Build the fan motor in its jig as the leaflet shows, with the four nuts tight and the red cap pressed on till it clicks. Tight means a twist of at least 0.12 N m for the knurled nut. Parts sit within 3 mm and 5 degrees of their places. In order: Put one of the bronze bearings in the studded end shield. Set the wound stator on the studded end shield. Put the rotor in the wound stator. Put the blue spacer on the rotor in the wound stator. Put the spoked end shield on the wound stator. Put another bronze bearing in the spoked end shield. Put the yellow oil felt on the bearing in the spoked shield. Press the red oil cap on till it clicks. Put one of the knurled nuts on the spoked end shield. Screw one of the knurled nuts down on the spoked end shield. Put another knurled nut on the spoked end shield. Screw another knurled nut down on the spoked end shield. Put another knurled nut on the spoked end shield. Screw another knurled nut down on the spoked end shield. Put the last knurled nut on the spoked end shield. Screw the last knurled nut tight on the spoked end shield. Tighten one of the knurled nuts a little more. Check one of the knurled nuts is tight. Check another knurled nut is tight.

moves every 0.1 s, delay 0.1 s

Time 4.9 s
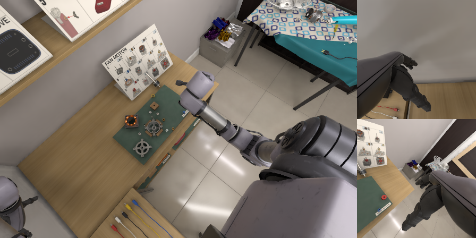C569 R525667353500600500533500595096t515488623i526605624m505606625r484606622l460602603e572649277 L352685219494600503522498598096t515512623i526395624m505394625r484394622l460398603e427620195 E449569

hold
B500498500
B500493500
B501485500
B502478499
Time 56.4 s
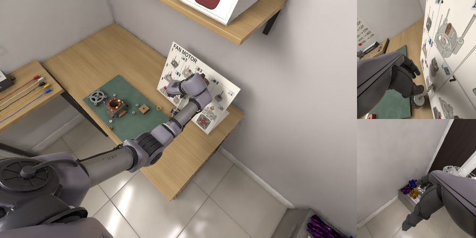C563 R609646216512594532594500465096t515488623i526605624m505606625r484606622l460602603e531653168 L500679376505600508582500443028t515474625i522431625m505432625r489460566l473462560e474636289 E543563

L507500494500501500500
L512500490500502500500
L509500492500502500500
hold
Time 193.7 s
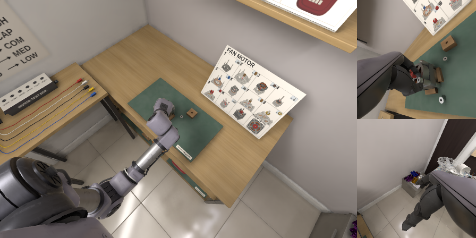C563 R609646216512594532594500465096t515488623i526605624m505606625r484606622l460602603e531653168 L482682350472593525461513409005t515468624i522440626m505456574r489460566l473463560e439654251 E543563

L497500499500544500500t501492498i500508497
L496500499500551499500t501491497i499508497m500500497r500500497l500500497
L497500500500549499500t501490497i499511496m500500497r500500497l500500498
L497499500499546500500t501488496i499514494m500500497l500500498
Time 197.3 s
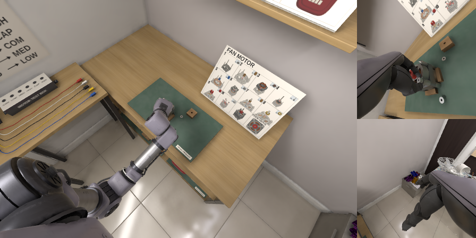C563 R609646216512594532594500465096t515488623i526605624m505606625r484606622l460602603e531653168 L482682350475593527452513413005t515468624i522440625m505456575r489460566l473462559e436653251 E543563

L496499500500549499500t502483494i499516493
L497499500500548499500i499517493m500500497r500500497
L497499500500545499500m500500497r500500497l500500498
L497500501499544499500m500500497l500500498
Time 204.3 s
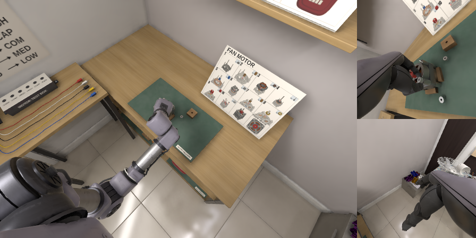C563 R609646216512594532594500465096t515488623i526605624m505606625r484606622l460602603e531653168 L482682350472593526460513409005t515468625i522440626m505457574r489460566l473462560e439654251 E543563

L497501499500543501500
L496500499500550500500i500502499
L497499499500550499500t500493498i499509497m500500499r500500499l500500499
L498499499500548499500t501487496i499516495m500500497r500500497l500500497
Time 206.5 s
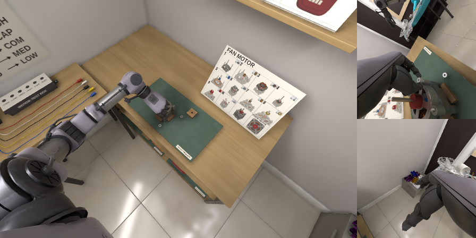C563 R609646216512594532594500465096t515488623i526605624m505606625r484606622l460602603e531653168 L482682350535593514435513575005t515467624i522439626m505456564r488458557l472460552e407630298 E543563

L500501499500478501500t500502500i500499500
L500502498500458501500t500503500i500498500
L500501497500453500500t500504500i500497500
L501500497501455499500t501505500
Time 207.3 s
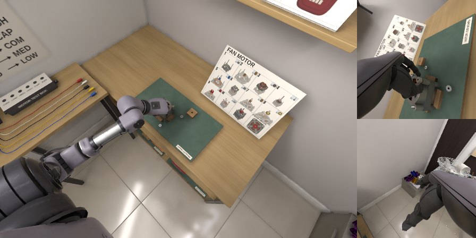C563 R609646216512594532594500465096t515488623i526605624m505606625r484606622l460602603e531653168 L482682350502593536405513471011t515472624i522436626m505456565r488459559l473461553e404643267 E543563

L503499501501451501500m500500506r500501506l500501505
L503500500501448501500m500501505r500500505l500501504
L504500500501448502500t500499500i500501500m500501505l500501504
L503499501501462502500t500495500i500505500r500500502
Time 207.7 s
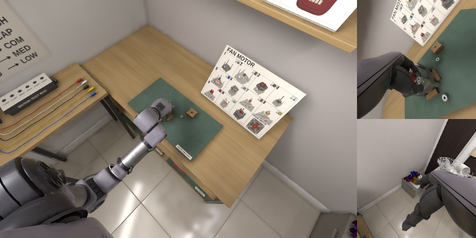C563 R609646215512594532594500465096t515488623i526605624m505606625r484606622l460602603e531653168 L482682350476593527451512414010t515472625i522436626m505457573r489460565l473462559e435653252 E543563

Lt500497499i500503499l500500501
Lt500490497i499509497m500500498r500500499l500500499
L499500500501501501500t501484495i499514494m500500497r500500497l500500497
L500500499501517500500t502483494i499517493m500500497
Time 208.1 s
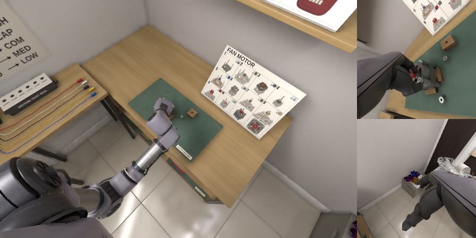C563 R609646216512594532594500465096t515488623i526605624m505606625r484606622l460602603e531653168 L482682350472593525462513408003t515466623i522440625m505457573r489460565l473462559e440654251 E543563

L498500499500538500500t502484495m500500497r500500497l500500497
L496499499500549500500m500500497r500500497
L497499499500550500500t504484495i499515494m500500497l500500498
L497500500500548499500m500500497r500500497l500500498
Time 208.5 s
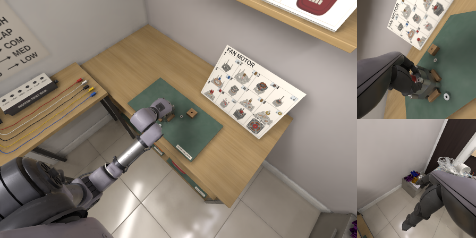C563 R609646216511594532594500465096t515488623i526605624m505606625r484606622l460602603e532653168 L482682350488592537419513442001t514465623i521441624m505457569r489460561l473462556e422651255 E543563

L497500500499546499500
L497500500498543500500i499516494m500500497r500499497l500499498
L497500501498544500500
L497500501499544500500t504485495m500500497r500499498l500499498
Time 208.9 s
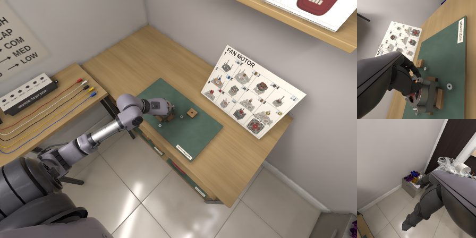C563 R609646216511594532594500465096t515488623i526605624m505606625r484606622l460602603e532653168 L482682350513593536401512506001t514465623i521441625m505457566r488459558l473462553e397637275 E543563

L497500502499545500500
L498500502498549500500
L499499502498542499500m500498499r500499499l500499499
L500499501499521499500
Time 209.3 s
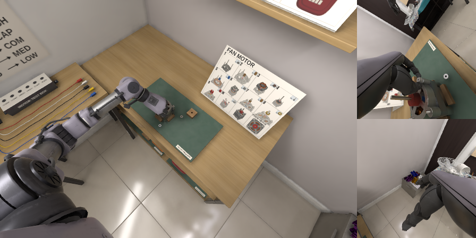C563 R609646216512594532594500465096t515488623i526605624m505606625r484606622l460602603e531653168 L482682350534592517431513571001t514465623i522441625m505456563r488458557l473461551e404630296 E543563

Lt504487495i499516493r500499499l500499499
hold
L500500499499500501500
hold
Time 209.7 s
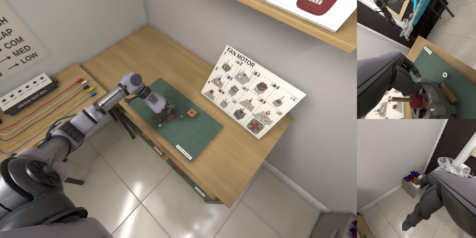C563 R609646216512594532594500465096t515488623i526605624m505606625r484606622l460602603e531653168 L482682350535592515434513574003t515466623i521442625m505455563r488457556l472460551e407630298 E543563

L499500500t504484495
Lt502492498i499508497
L499500500500501500500t500501500i500501500
Li500499500
L500500500500500500500t500501500
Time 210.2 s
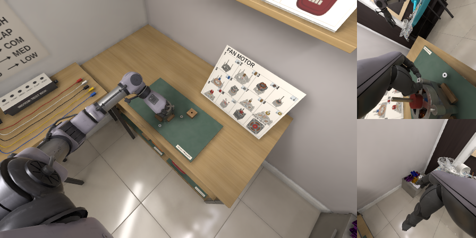C563 R609646216512594532594500465096t515488623i526605624m505606625r484606622l460602603e531653168 L482682350535593514435513575005t514467624i522440625m505455563r488457556l472460551e407630298 E543563

L500500499500487500500t500501500i500500499
L500501499500465501500i500499500
L499501498500454501500t500502500i500499500
L501501497501454499500t501503500
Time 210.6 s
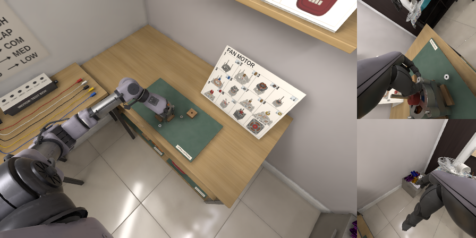C563 R609646216511594532594500465096t515488623i526605624m505606625r484606622l460602603e532653168 L482682350524593527410511541007t513468623i522437625m505455563r488457556l472460551e396629290 E543563

L503500497501456498500
L503499497501456498500
L503499499501456499500t501500500
L503499500501455500500t500499500
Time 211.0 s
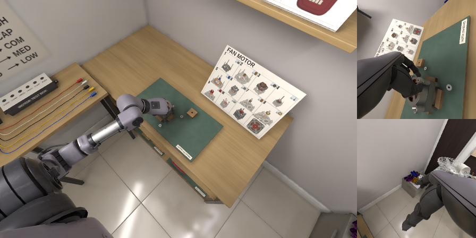C563 R609646215512594532594500465096t515488623i526605624m505606625r484606622l460602603e531653168 L482682350504593536403513477009t515470623i522438625m505455563r488457556l472460550e402642270 E543563

L503499501501453501500
L503500501501449501500
L503500501501447501500
L503499500502455501500t500500501i500501501m500502512r500503510l501502509
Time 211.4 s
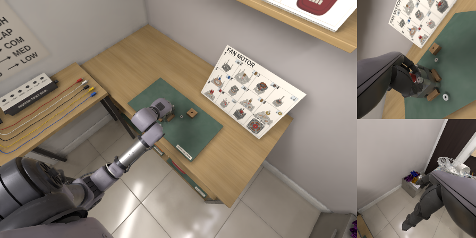C563 R609646215512594532594500465096t515488623i526605624m505606625r484606622l460602603e531653168 L482682350478593529444512418008t515469623i522438625m505455563r488457556l472460550e431653253 E543563

L502499500502476501500t501498501i500503501
L500499500t501497501
L498500500500500501500t501496499i500504498m500499502
L499500500500509501500t500490497i499510496m500500498r500499499l500500499
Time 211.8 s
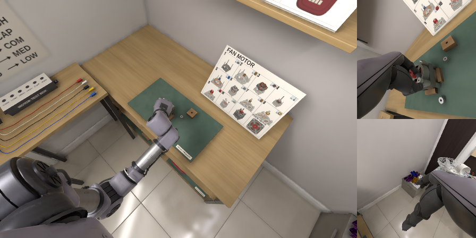C563 R609646216512594532594500465096t515488623i526605624m505606625r484606622l460602603e531653168 L482682350472593525462513408004t515467624i522440626m505457574r489460565l473462559e440654251 E543563

L499500500500530501500t501487496i499514495m500500497r500500497l500500497
L497500499500546500500t502484495i499516494m500500497r500500497
L496499499500550500500t503483494i499516493m500500497r500500497l500500498
L497499500500549500500t503485495i499515494m500500497r500500497l500500498
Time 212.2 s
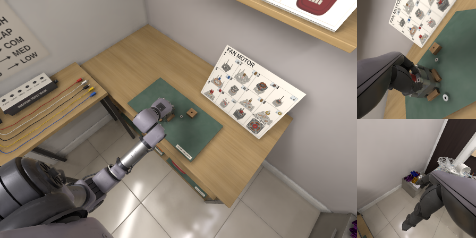C563 R609646216511594532594500465096t515488623i526605624m505606625r484606622l460602603e531653168 L482682350486593535424512437002t515466624i521441625m505456571r489460563l473462557e425652254 E543563

L497499500500546499500t502487496i499514495m500500497l500500498
L497500500499544499500t502488496m500500497r500499497l500500498
L497500501498544500500i499513495m500500497l500499498
L498500502498544500500t501490497i499512496m500500497r500499497l500499498
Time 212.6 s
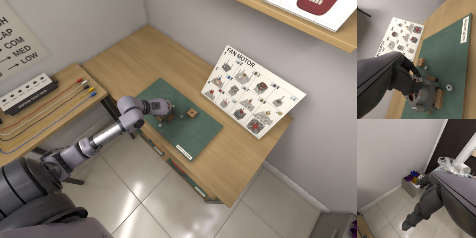C563 R609646216511594532594500465096t515488623i526605624m505606625r484606622l460602603e532653168 L482682350513593535401511508002t515465624i521441625m505456567r488459559l473462554e395635279 E543563

L498500503499543499500t501492497i499510496m500500497r500499498l500499498
L498500502499547499500t501493498r500499498l500499498
L498499502499547500500i499510496m500499498r500499499
L501498502499530499500t501492498i499512496r500499499l500499499
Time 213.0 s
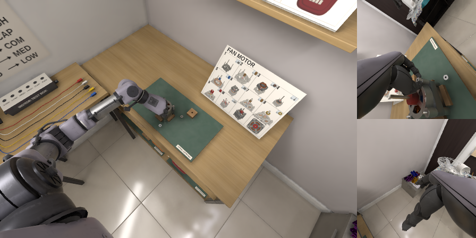C563 R609646216512594532594500465096t515488623i526605624m505606625r484606622l460602603e531653168 L482682350533593519428512568000t516463623i521441625m505456564r488458556l472461551e403630296 E543563

Lt500487496i499516494
L500500501499502500500t500486495i499515494
Lt500488496i499513495
L502499502t500491497i499510496
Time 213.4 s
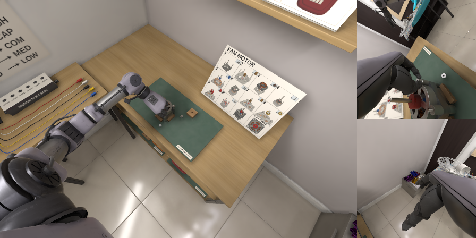C563 R609646215512594532594500465096t515488623i526605624m505606625r484606622l460602603e531653168 L482682350535592515434513574000t516462623i521444625m505455563r488457556l472460551e406630298 E543563

Lt500495499i499507498
L502497501t500496499i500505498
L501495500t500498499i500504499m500500501r500500501l500500501
L500493500t500499500i500501500m500500502r500501502l500501502
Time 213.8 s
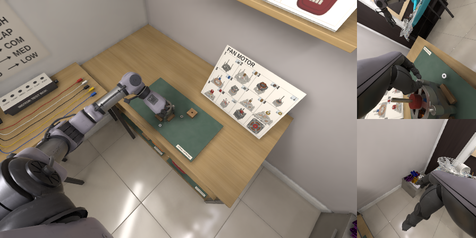C563 R609646215512594532594500465096t515488623i526605624m505606625r484606622l460602603e531653168 L481681349535593515434513574000t515464624i521444625m505455563r488457556l472460551e405630298 E543563

L501492501i500501500
Lt500499500m500500499r500500499l500500499
L500499500t500503500i500497500m500501502r500500501l500500501
Lt500508501i501492501m500501505r500501505l500501504
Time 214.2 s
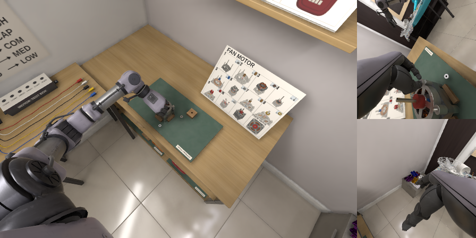C563 R609646216512594532594500465096t515488623i526605624m505606625r484606622l460602603e531653168 L482679350535592515434513574000t515463623i521444625m505456564r488458557l472461552e404629298 E543563

Lt500508501i501492501m500501507
Lm500500506r500501506l500501504
Lm500500505r500501504l500501503
Li500499500r500501503l500501503
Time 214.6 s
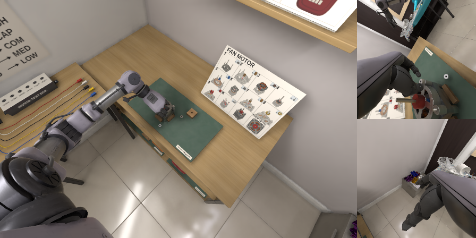C563 R609646216512594532594500465096t515488623i526605624m505606625r484606622l460602603e531653168 L481679349535593515434513574009t515470624i522437626m505457572r489459564l473462558e404629298 E543563

hold
Lt500501500r500500501
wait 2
L501500500500482500500
L502500500500464501500
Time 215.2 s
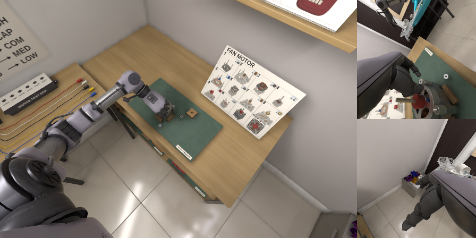C563 R609646216512594532594500465096t515488623i526605624m505606625r484606622l460602603e531653168 L482679350533593518427513567010t515472624i522436626m505457574r489460566l473463559e401628296 E543563

L501501498500458500500
L503500498500459499500
L504499498501459499500
L503498498501457499500
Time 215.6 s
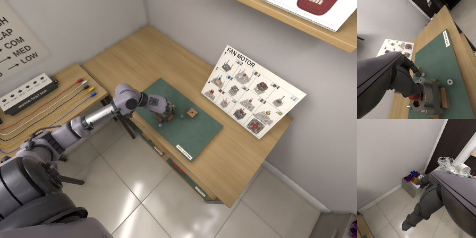C563 R609646216512594532594500465096t515488623i526605624m505606625r484606622l460602603e532653168 L482679350518593532403512519010t515472624i522436626m505457574r489460566l473463559e393629287 E543563

L503499498501457499500
L503500499501460500500
L502503500502474500500
L500507500
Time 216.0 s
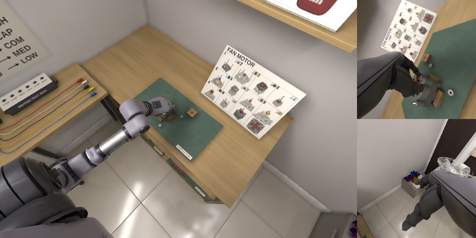C563 R609646215512594532594500465096t515488623i526605624m505606625r484606622l460602603e531653168 L482680350497593537409513460010t515472624i522436626m505457574r489460566l473463559e407646264 E543563

L498507501
L499505500t500498500i500502500
Lt500495500i500506500
Lt500495500
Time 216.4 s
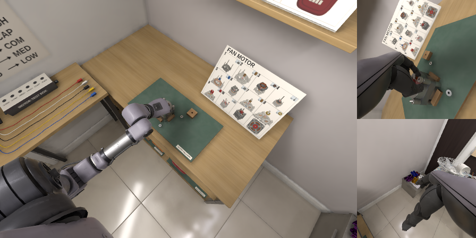C563 R609646216512594532594500465096t515488623i526605624m505606625r484606622l460602603e531653168 L482682350496592538410513459009t515471624i522437626m505457574r489460566l473463559e409647262 E543563

Lt500495500i500503500
Lt500496499i499506498
Lt501491497i499512495m500500497r500500497l500500498
hold
L499500500500505500500t501492497m500500497r500500497l500500497
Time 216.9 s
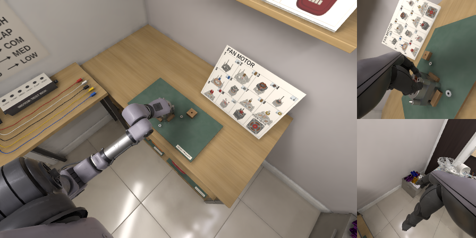C563 R609646216512594532594500465096t515488623i526605624m505606625r484606622l460602603e531653168 L482682350496592538410513459002t515466624i522440626m505457572r489460564l473463558e409647262 E543563

L499500500500511500500t502488496i499515495m500500497r500500497
L498500501500514500500t502489496i499512495m500500497l500500498
L498500500500514500500t502488496i499515494m500500497r500500497l500500498
L498500500499514500500t502486495i499517493m500500497r500499497l500500498
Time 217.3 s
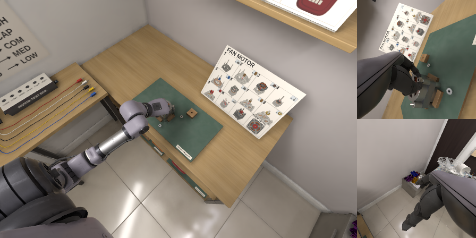C563 R609646216512594532594500465096t515488623i526605624m505606625r484606622l460602603e531653168 L482682350502592538404513474001t515465623i522440625m505457568r489460561l473463556e404644266 E543563

L499499500499513500500t502484494i498520491m500500497l500500498
L499499500500508500500t502482493i498522490m500500497r500499497l500499498
L499500500500503500500m500500497r500499498l500499498
Lm500499498
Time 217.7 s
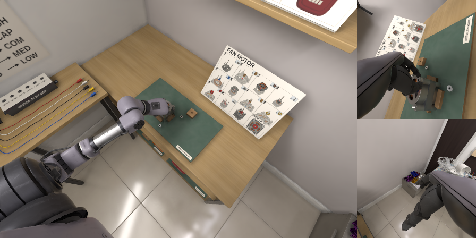C563 R609646216512594532594500465096t515488623i526605624m505606625r484606622l460602603e531653168 L482682350508592537402513488001t515464623i522440625m505456564r488458557l473462553e398639273 E543563

L500499500r500499499l500499499
Lt502487495i499517493
Lt501495499i500506498
L501500500500497500500t500501500i500499500m500501501r500501501l500501501
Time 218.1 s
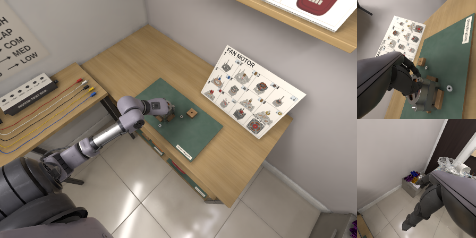C563 R609646216512594532594500465096t515488623i526605624m505606625r484606622l460602603e531653168 L482682350508593537402513488001t515464623i522440625m505456563r488457556l473461552e399639273 E543563

L501500500500483500500
L502500499500470500500t501499500i500503499m500501511r500502510l500501507
L502500498500477500500t501492499i499510497m500500508r500501508l500500505
Lt502485496i499516494m500499503r500500503l500499502
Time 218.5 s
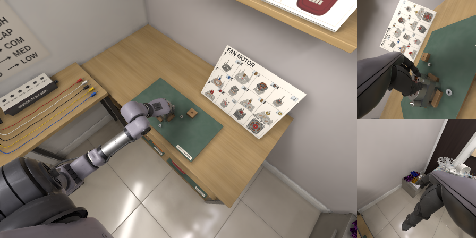C563 R609646215512594532594500465096t515488623i526605624m505606625r484606622l460602603e531653168 L482682350497593537409513460003t514467624i522441625m505457571r489460564l473462557e409647263 E543563

L499499502t503478492i498519492m500500497r500500497l500500498
Lt503482494i499515494m500500497r500500497l500500498
L500500501501506500500t503481493i498518493m500500497r500500497l500500498
L499499502501511500500t504479491i498520491m500500497r500499497l500500498
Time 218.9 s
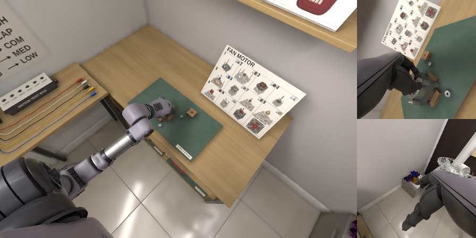C563 R609646215512594532594500465096t515488623i526605624m505606625r484606622l460602603e531653168 L482682349497593537409513460001t514465624i521442625m505457569r489460561l473462555e410647262 E543563

L498499502500514500500t504478491i498519492m500500497l500499498
L499500502500514500500t503480492i498519492m500500497r500499497l500499498
L499499502500514500500l500499498
L500499502500513500500
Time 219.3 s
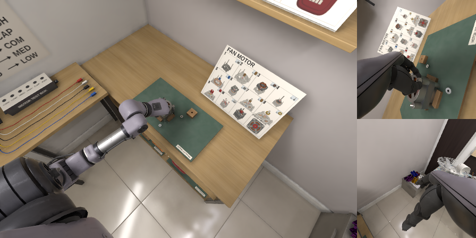C563 R609646215512594532594500465096t515488623i526605624m505606625r484606622l460602603e531653168 L482682349505593537403513481000t515464624i521441625m505456564r488458557l473461553e401641270 E543563

L500499503500509500500t503482493i499518492m500499498r500499499l500499498
Li499517492
Lt503483494i499517493m500499499
hold
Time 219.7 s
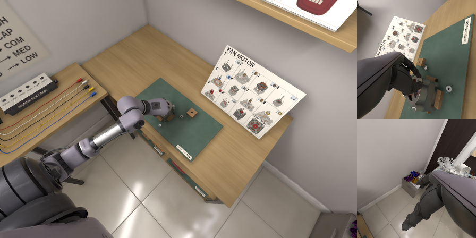C563 R609646215512594532594500465096t515488623i526605624m505606625r484606622l460602603e531653168 L482682350508593537401513489001t516465624i521441625m505455563r488457556l472460551e399639273 E543563

Lt502485495i499514495
Lt500495498i500505498
Lt499500500i500500499
L501500501t500501500i500499500
hold
Lt500500499i500499500
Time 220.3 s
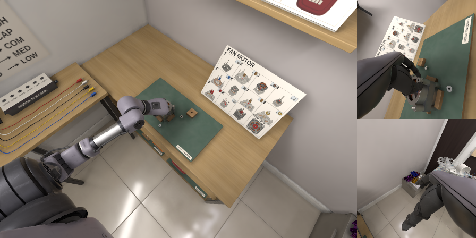C563 R609646216512594532594500465096t515488623i526605624m505606625r484606622l460602603e531653168 L482682350508593537401513489005t515467624i522439625m505455563r488457556l472460551e399639273 E543563

Lt500502500i500497500
L500500501t500502500
Lt500502500i500499500
Lt500502500m500501501r500501501l500500501
L500500500500497500500i500499500m500501505r500501505l500501504
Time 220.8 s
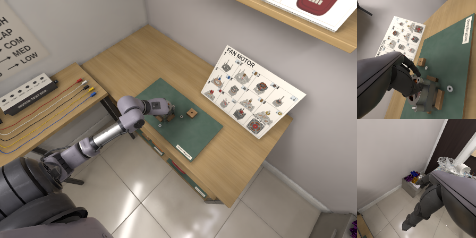C563 R609646216512594532594500465096t515488623i526605624m505606625r484606622l460602603e531653168 L482682350508593537401513489008t515470624i522437625m505455563r488457556l472460551e399639273 E543563

L501500499500482500500i500499500m500500506r500503506
L502500499500470500500t500499500i500501500m500500510r500502509l501502508
L503500498500477500500t500496500i500504500r500501506
L501500499500491500500
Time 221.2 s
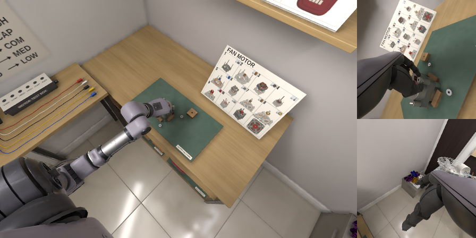C563 R609646215512594532594500465096t515488623i526605624m505606625r484606622l460602603e531653168 L482682350498593537408513462008t515470624i522437625m505456572r489460564l473462557e406645265 E543563

Li500504500l500500501
Lt499500500i500501500
Lt500491497i499510496m500500499r500500499l500500498
Lt502481493i498520491m500500497r500500497
